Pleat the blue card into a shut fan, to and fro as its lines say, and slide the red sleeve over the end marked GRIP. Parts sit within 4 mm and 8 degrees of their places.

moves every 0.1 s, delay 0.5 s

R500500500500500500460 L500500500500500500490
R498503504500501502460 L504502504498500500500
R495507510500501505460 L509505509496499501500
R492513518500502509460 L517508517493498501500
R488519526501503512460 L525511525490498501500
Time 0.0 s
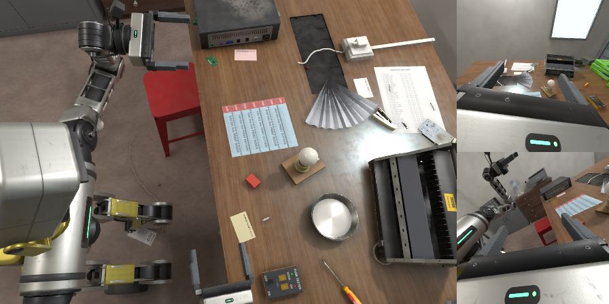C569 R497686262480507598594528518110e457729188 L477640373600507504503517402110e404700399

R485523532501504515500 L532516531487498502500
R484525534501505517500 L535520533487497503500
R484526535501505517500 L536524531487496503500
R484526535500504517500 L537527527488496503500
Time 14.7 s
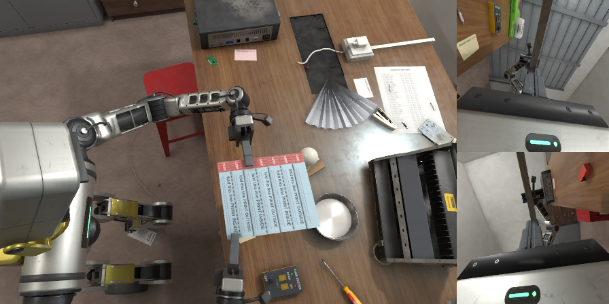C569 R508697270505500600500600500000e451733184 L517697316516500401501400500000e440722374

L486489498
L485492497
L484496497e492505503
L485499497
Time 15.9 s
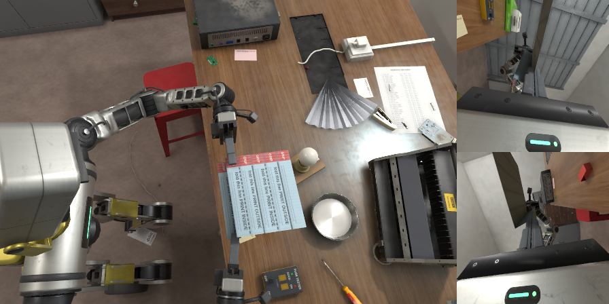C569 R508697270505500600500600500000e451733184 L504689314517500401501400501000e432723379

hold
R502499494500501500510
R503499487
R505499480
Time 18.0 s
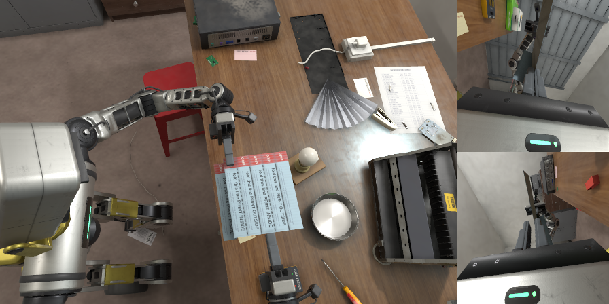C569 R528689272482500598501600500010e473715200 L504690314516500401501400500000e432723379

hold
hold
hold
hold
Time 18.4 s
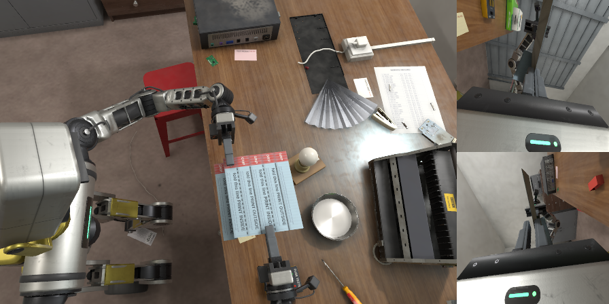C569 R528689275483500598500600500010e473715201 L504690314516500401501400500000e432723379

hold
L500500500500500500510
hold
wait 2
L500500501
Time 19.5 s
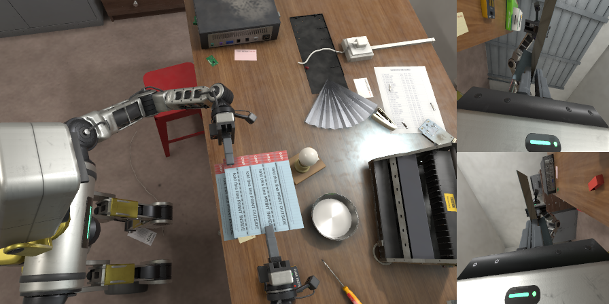C569 R528689275483500598500600500000e473715201 L504690314516500401501400500010e432723379

hold
hold
hold
R499497500
R498491500
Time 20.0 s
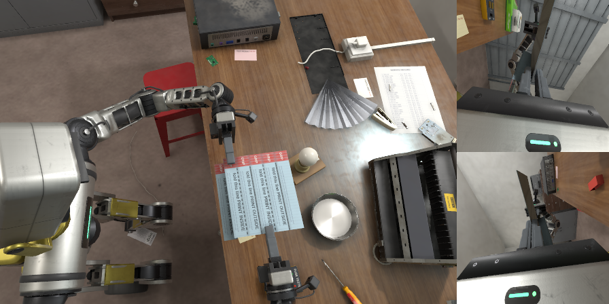C569 R528689275483500598500600500000e473715201 L504689314517500401500400500006e432723379

R496486500
R493485499
R489486498
R487489498
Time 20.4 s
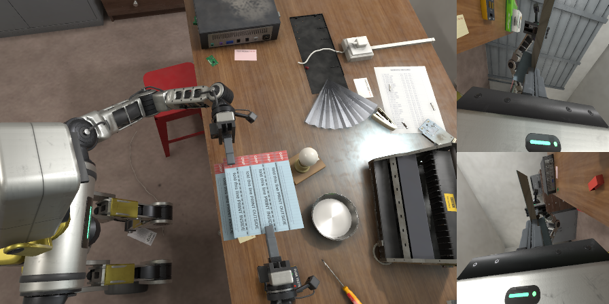C569 R528689275483500598500600500000e473715200 L504689314517500401500400500000e432723379

R486492498e494507497
R485495498
R485498498
R486501498
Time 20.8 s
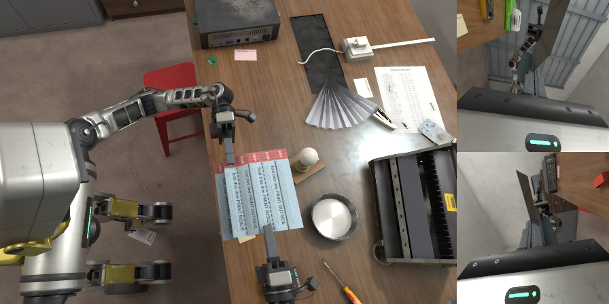C569 R525683274483501599501600499000e473714198 L504689314516499401500400500000e432723379

R488503499
R491503499
R493503499
R496502499
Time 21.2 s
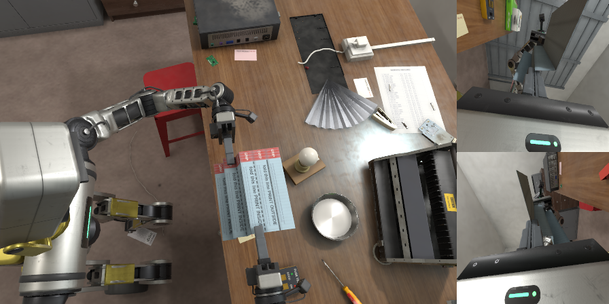C569 R520680273483500599501600500000e471716197 L504689314516500401500400500000e432723379

R498502500
hold
hold
R499500500
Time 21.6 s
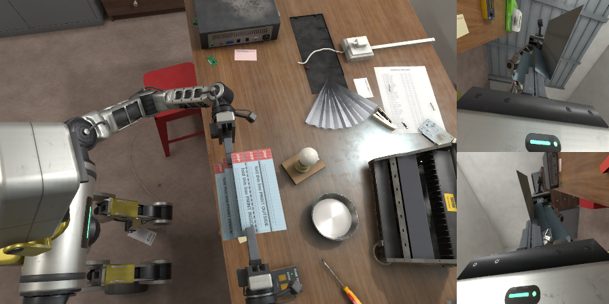C569 R515682272483500599501600500000e468720194 L504689314516500401500400500000e432723379

hold
hold
L500499507500499500510
L499499514
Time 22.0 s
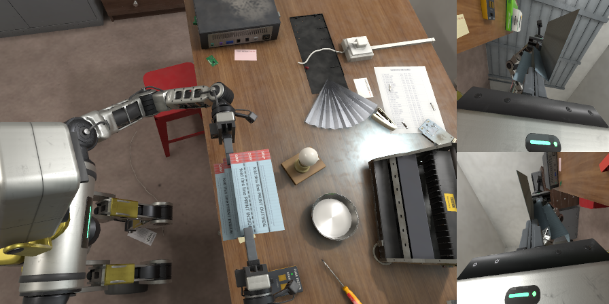C569 R515682272483500599500600500000e468720194 L504689314516500401500400500000e432723379

L498499519
L501499520
L509496518
L518493515
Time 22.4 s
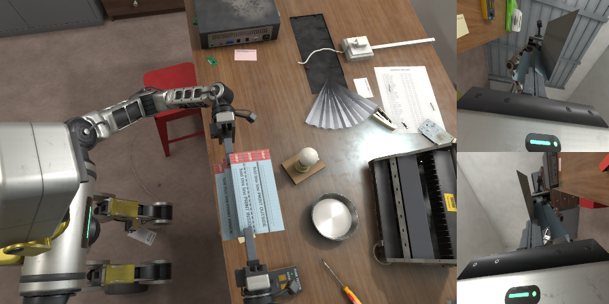C569 R514682272483500599500600500000e468720194 L504689315516500401500400500010e432722380

L528490511500501500500
L534488507
L532489502
L527491498
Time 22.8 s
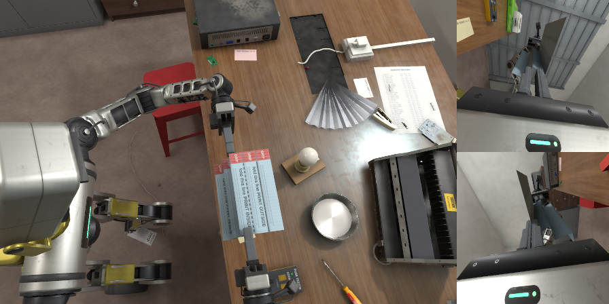C569 R514682272483500599500600500000e468720194 L505688324517500401500400500010e431720382

L518494493
L509497489
L505499486
L503500484
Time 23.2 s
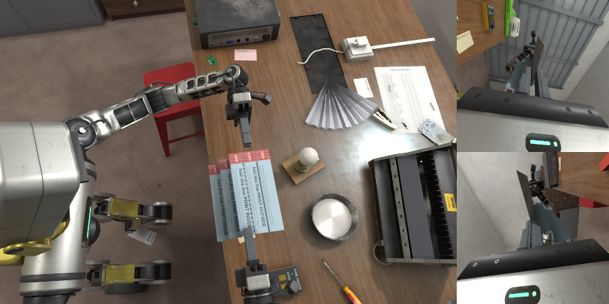C569 R514682272483500598500600500000e468720194 L518684327516500401500400500010e444714377

L502500484
L501500487
L501500493
hold
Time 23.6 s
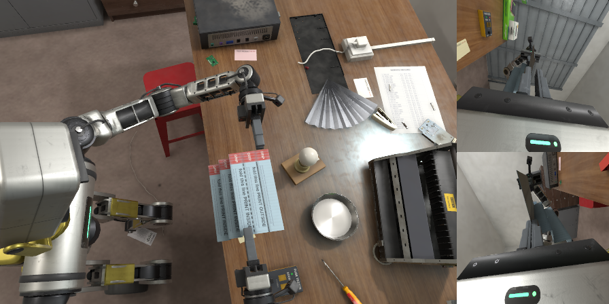C569 R514682272483500598500600500000e468720194 L523682324516500401500400500010e448711374

hold
L500500500500500500490
hold
hold
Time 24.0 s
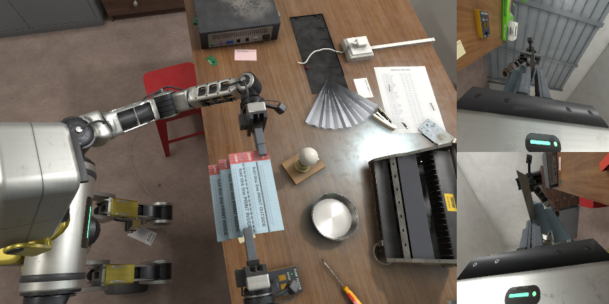C569 R514682272483500598500600500000e468720194 L524682318516500401500400500010e450712372

hold
hold
hold
R500500500500500500510
hold
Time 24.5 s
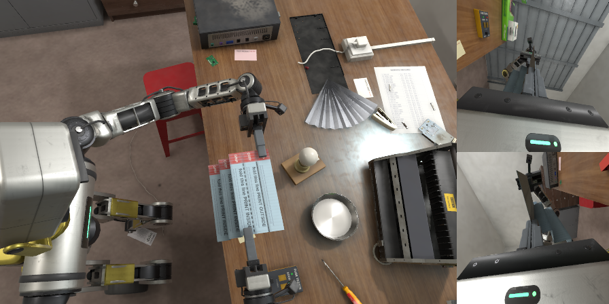C569 R514682272483500598500600500000e468720194 L524682318516500401500400500000e450712372

hold
hold
R501500500
R502500500500501501500
hold
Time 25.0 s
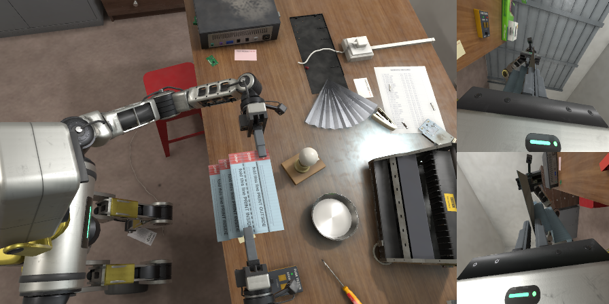C569 R514682272483500598500600500010e468720194 L524682318516500401500400500000e450712372

hold
hold
R500501500500500500490
hold
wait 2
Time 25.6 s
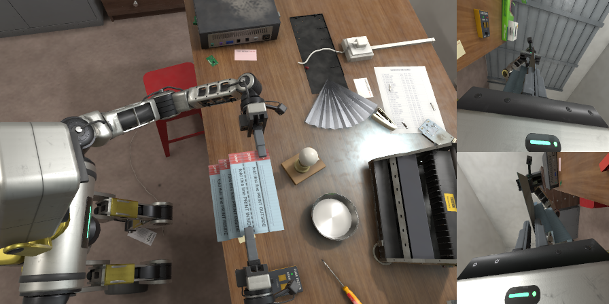C569 R515682272483500599500600500010e468720194 L524682318516500401500400500000e450712372

L499497500
L498491500
L496486499
L493485499
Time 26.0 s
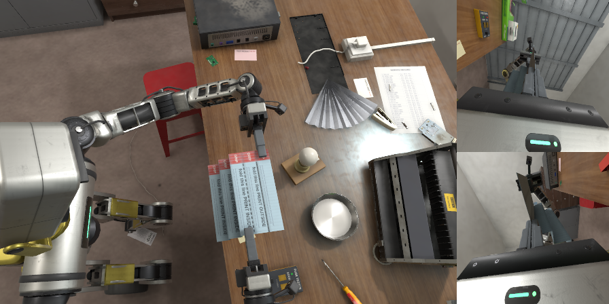C569 R515682272483500599500600500000e468720194 L524682318516500401500400500000e450712372

L490486498
L487488498
R501500500 L485492498
L484495498e493506503
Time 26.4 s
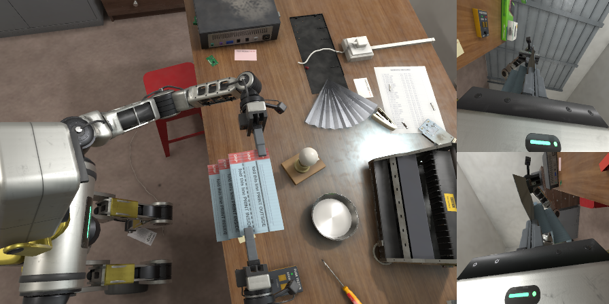C569 R515682272483500599500600500000e468720194 L524679317517501401500400499000e450711373

L485498498
L487501498
L489503498
L491503499
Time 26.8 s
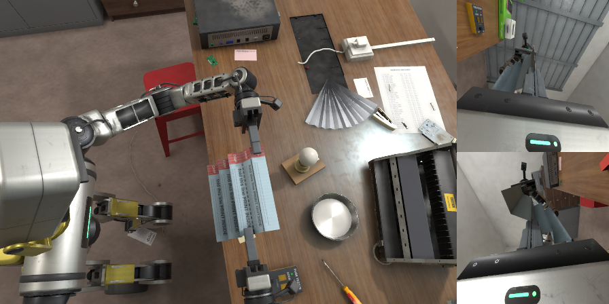C569 R515682272483500598500600500000e468720194 L519674317517501401499400499000e448711375

L493503499
L495502500
L498501500
hold
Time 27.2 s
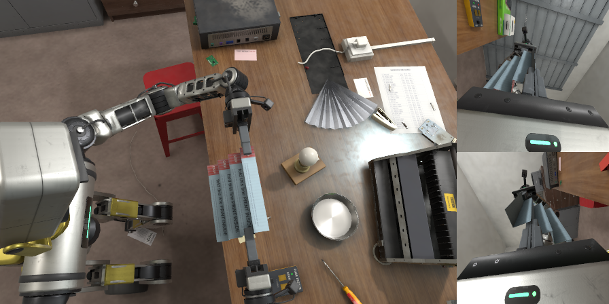C569 R515682272483500599500600500000e468720194 L513674316517500401500400500000e444714377

hold
hold
R501500500500501500510
hold
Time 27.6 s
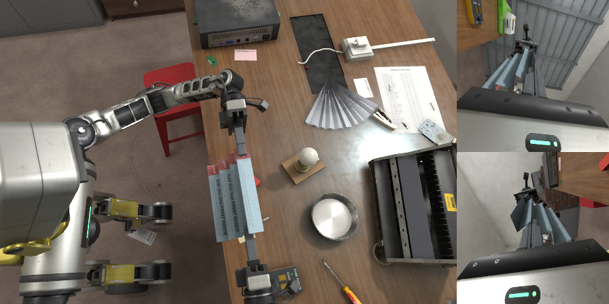C569 R515682272483500599500600500000e468720194 L511675315517500401500400500000e442715378

L499501500
R500499500500500500497
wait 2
R500501500500501500506
hold
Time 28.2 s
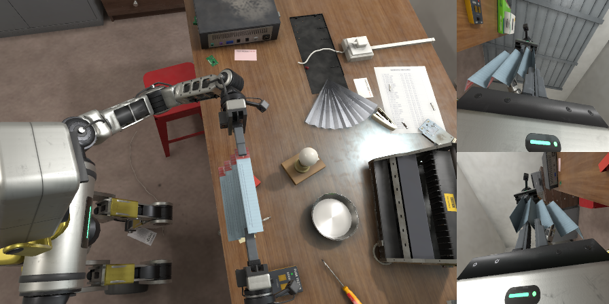C569 R515682272483500599500600500010e468720193 L511675315517500401499400500000e442715378

R500499500501500500500
R500499500501500500497
R500500500500500500495
R500500500500500500505
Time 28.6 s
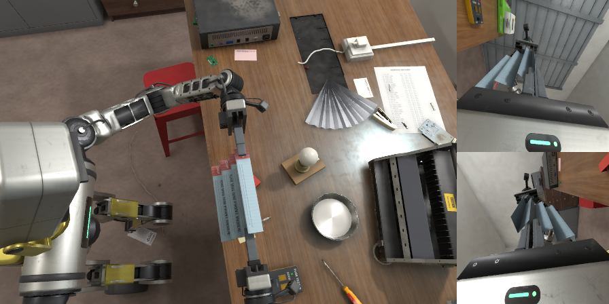C569 R515682272484501599500600499010e468720193 L511675315517500401499400500000e442715378

R501500496
R502500489
R502501481500502500500
R502501476501504499500
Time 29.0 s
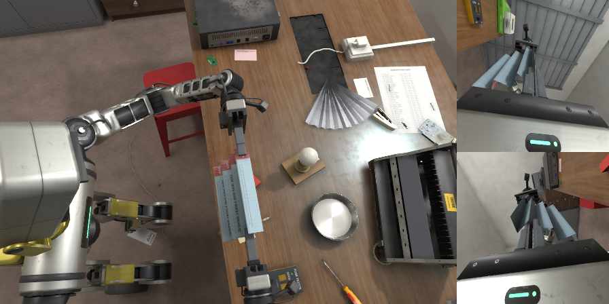C569 R515682272484500599500600500001e468720193 L511675315517500401500400500000e442715378

R502502476502506499500 L500500497500499501500
R504504481502508499500 L502500493500497502500
R509505483503508500500 L503500487499493502500
R516504480503506500500 L504500482499490503500
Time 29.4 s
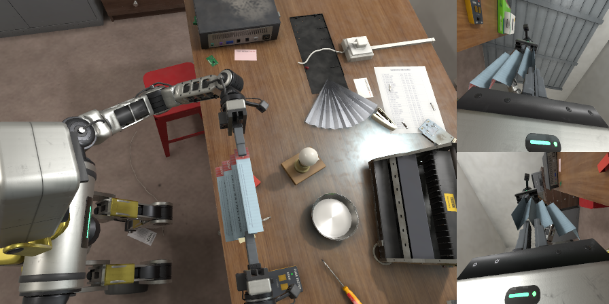C569 R516682268485500599500600500009e467720191 L511675315517500401500400500000e442715378

R519504477502504501500 L504500478499488504500
R521503476501503502500 L505499476498487505500
R521503475501503502500 L505499475498487505500
R522503475502503501500 L505499475498487504500
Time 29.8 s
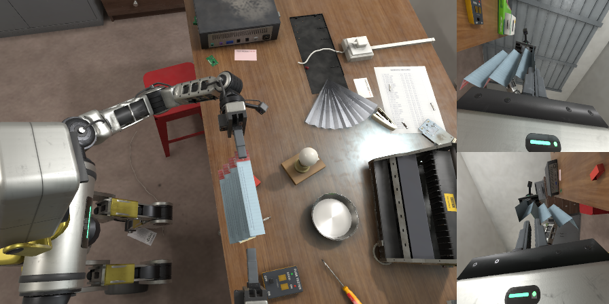C569 R518684259496496600501600504009e461723185 L512675312522500402502400501000e441716378

R521503475502504501500 L505499475498487504500
R520503476501504502500 L505499475498487504500
R518502478501504501500 L504499479498489504500
R513502483501504501500 L503499484499493503500
